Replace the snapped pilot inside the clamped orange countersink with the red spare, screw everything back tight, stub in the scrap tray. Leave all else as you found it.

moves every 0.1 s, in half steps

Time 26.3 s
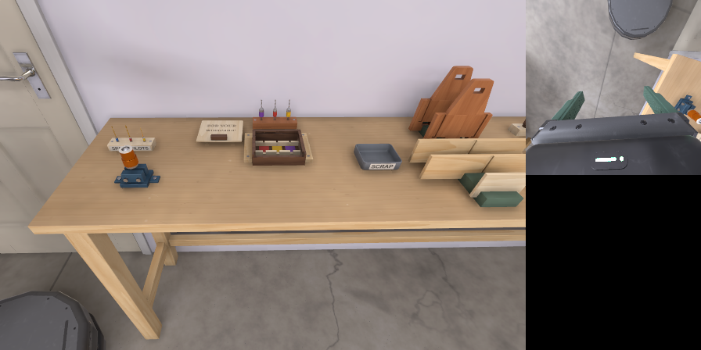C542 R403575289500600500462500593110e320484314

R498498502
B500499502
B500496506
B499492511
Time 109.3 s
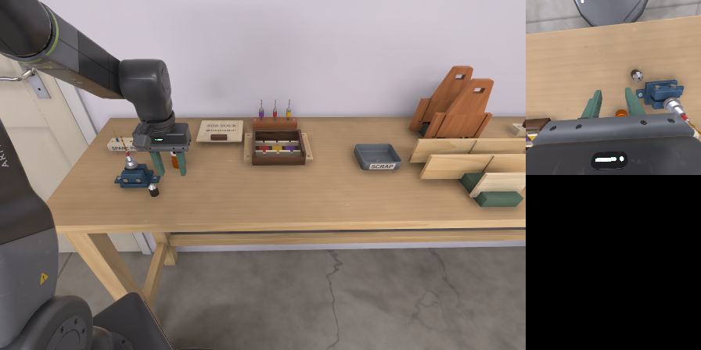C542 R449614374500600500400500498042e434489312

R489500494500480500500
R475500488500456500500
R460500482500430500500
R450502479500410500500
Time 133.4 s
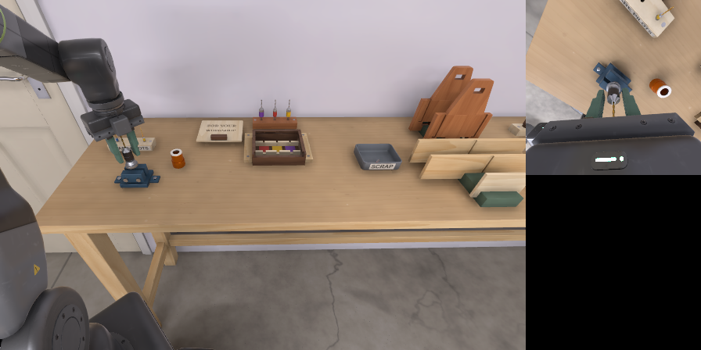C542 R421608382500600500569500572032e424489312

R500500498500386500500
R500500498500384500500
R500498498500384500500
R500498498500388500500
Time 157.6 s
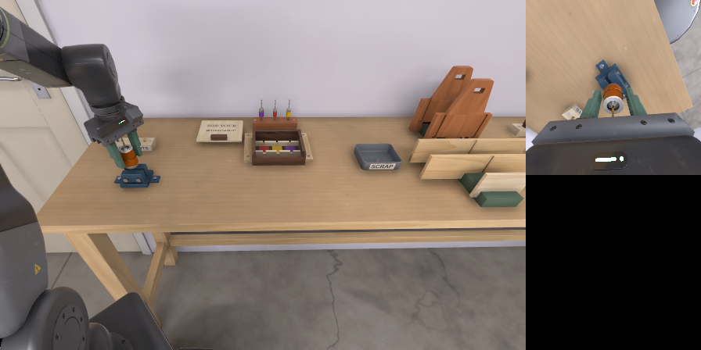C542 R421610382500600500464500407045e423490313

R500498498500384500500
R500500498500384500500
R500500498500384500500
R500498498502384500500
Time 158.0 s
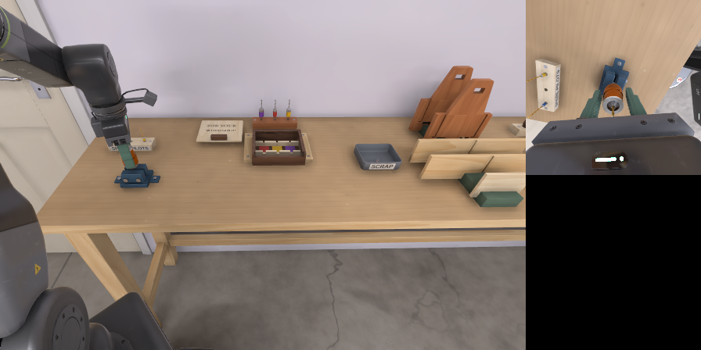C542 R421610382500600500550500413045e423490313

R500498498502384500500
R500498498500384500500
R500500498500386500500
R500500498500400500500
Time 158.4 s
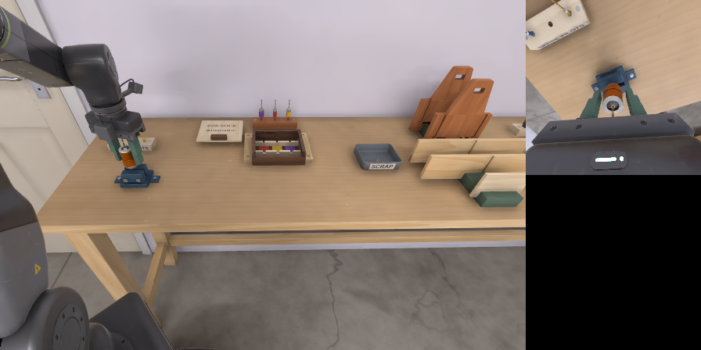C542 R421611382500600500598500482045e423490313

R500498498502422500478
R498498498502456500500
hold
hold
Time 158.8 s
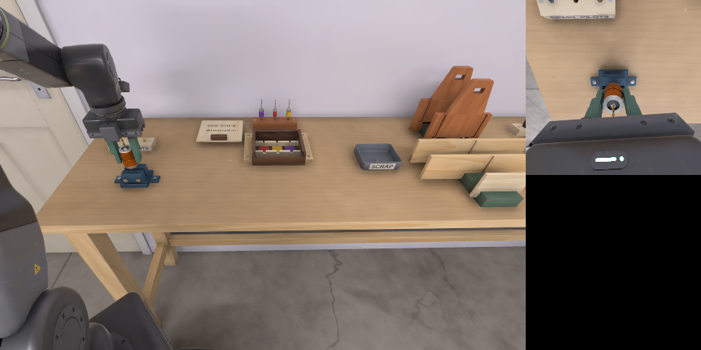C542 R421610382500600500599500510034e423490313

hold
hold
R500500498500532500500
R500500498500566500500
R500500498500592500500
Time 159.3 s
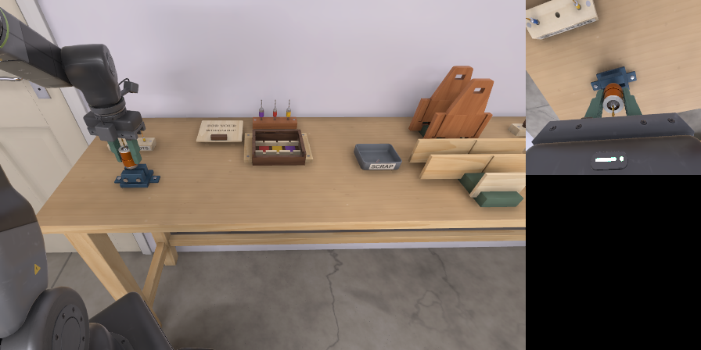C542 R421610382500600500599500485034e423490313

R500500498500608500500
R500500498500614500500
R500500498500616500500
R500500498500616500500
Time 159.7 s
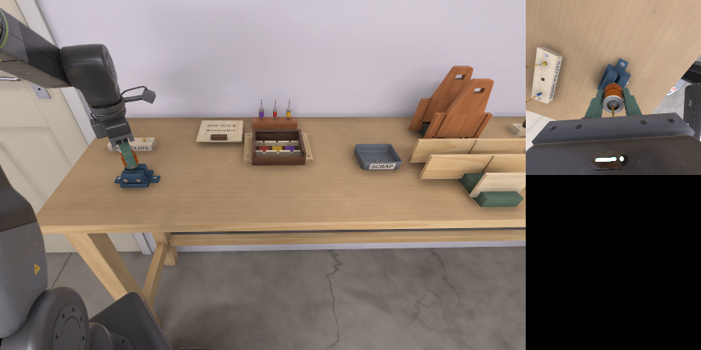C542 R421610382500600500544500410034e423490313

R502500498500616500500
R502500498500616502500
R503500496500616502500
R503500496500618500500
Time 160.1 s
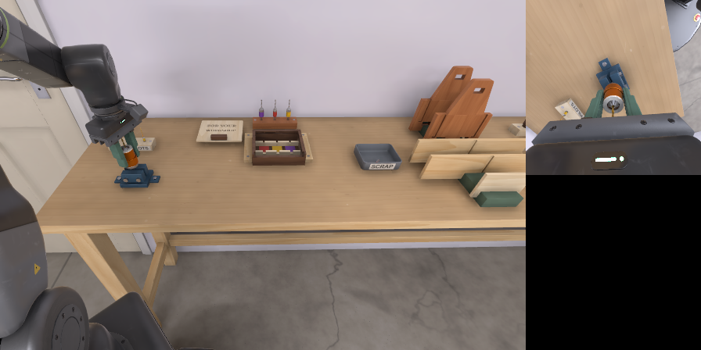C542 R421611382500600500458500409034e423490313

R501500496500618500500
R501500496500616500500
R501500496500616500500
R501500496500616500500
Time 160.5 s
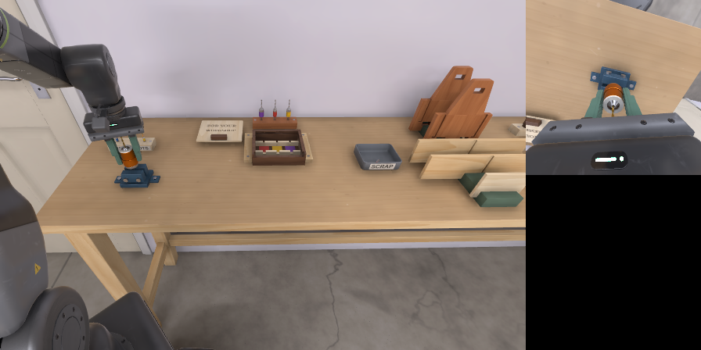C542 R421611382500600500406500466034e423490313

R501500496500616502500
R501500496500616502500
R501500496500616502500
R501500496500616502500
